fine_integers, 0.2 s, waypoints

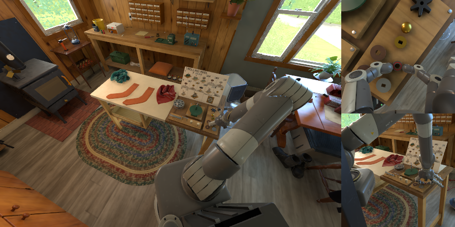R 455 -395 7, 34 -3 -94, -8 -100 0, 23, tips 0 -25 158, 30 124 157, 0 21 160, -30 124 157. Base. Camera 12 137 895, 59 -16 -79, -26 -97 0
45452,-39467,686,30775,-1188,5437,2292,0,-2545,15839,3034,12431,15722,0,2077,16003,-3034,12431,15722,0,0,0

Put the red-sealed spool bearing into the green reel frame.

45455,-39467,690,30775,-1187,5438,1390,0,-2103,15743,3034,12375,15729,0,1494,16003,-3034,12374,15729,6,0,2
